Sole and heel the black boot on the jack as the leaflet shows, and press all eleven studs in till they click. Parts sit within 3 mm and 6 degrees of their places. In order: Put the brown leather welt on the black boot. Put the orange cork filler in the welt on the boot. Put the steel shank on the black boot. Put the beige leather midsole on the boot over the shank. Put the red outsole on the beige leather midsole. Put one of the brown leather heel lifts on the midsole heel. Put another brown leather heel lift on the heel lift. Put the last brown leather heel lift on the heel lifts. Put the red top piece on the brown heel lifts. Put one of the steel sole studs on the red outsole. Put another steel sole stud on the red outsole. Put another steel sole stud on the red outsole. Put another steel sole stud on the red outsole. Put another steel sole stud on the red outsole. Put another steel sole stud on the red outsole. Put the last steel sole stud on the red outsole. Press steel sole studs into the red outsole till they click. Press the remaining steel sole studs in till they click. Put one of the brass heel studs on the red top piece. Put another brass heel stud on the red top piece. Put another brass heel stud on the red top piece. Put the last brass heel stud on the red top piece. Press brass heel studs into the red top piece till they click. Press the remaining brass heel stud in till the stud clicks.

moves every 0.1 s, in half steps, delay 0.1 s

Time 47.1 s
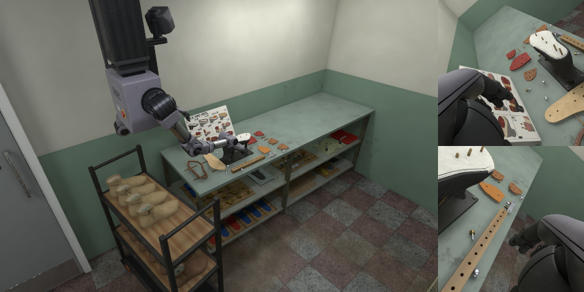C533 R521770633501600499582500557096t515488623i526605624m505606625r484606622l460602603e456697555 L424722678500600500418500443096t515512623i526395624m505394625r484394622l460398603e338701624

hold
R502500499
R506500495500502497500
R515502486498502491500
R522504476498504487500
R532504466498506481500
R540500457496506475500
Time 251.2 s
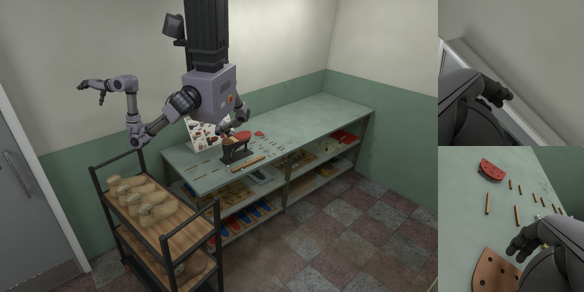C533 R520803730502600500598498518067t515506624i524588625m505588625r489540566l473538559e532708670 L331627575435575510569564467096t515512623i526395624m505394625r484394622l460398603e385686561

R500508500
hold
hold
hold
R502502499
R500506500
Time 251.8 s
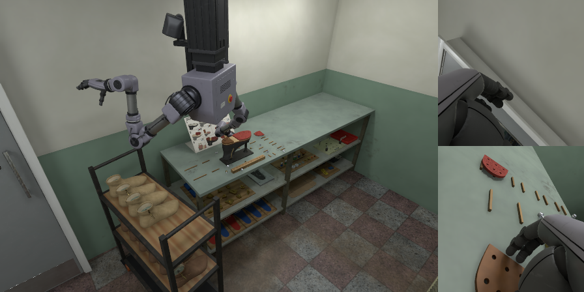C533 R520805730502600500598498518067t515506624i524588625m505588625r489540566l473538559e530708670 L331627575435575510569564467096t515512623i526395624m505394625r484394622l460398603e385686561

R500508500
R500510500
R500508500m500499500
R500500500
Rm500500501
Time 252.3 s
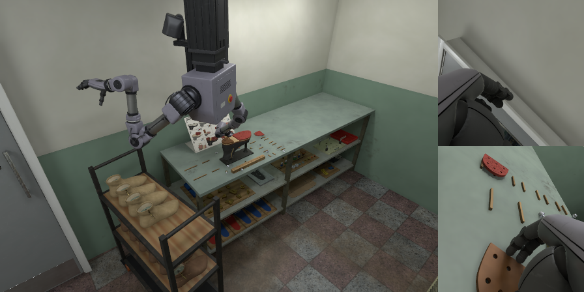C533 R521807730503600500598497518067t515505624i524588625m505587625r489540566l473538559e529709670 L331627576435575510569564467096t515512623i526395624m505394625r484394622l460398603e385686560

R500500500
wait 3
Rt500504500i500497500m500498500
R500502500501500502500t500507500i499494500m500494500
Rt500510500i499491500m500491500
R500504500t500512500i499489500m500488500
Rt500501500i500499500m500500499
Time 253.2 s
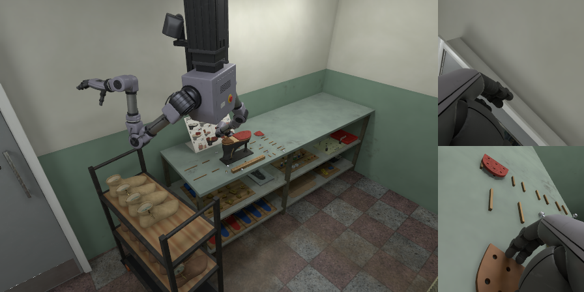C533 R521806730502600501598498518059t515510624i524582625m505585625r489540566l473538559e530709670 L331627576435575510569564467096t515512623i526395624m505394625r484394622l460398603e385686561

Rt501509500i500497500m500497499r500500499l500500499
Rt501517498i500494499m500494498r500500497l500500497
Rt502521498i499491499m500491499
R499502498r500500497
Rr500500497l500500498
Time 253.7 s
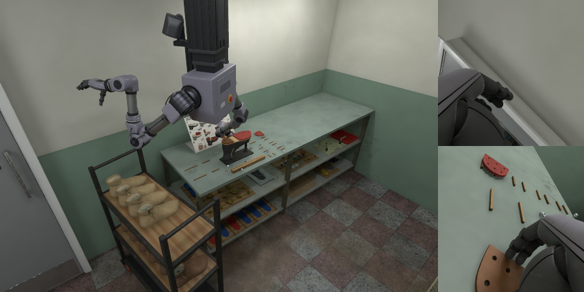C533 R521806730501600501598499518057t514511624i524582625m505585625r489540563l473538556e530709670 L331628576435575510569564467096t515512623i526395624m505394625r484394622l460398603e385686560

R499504498l500500498
Rr500500497l500500498
Rr500501497l500501498
hold
hold
